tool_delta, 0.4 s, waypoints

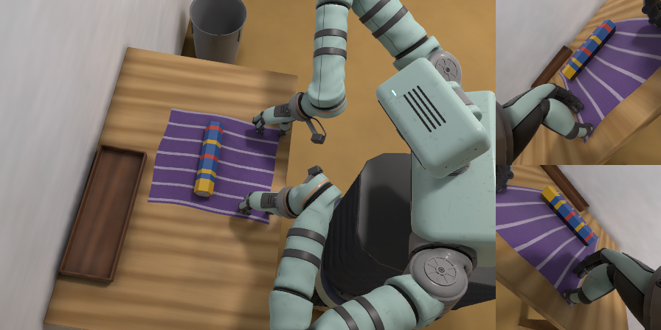R 145 985 518, 0 100 0, -99 1 15, 32, tips 12 17 105, 18 61 105, 3 61 105. L 114 985 317, 0 100 0, 99 0 -16, 30, tips 13 -18 104, 18 -60 105, 4 -61 105. Base. Camera 1762, 8 91 40, 100 -9 0

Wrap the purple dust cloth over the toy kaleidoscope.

R500500506500499500498t500502500i501500500m500500500 L500500506500500500501t500500500i500500500m500500500 B500500500
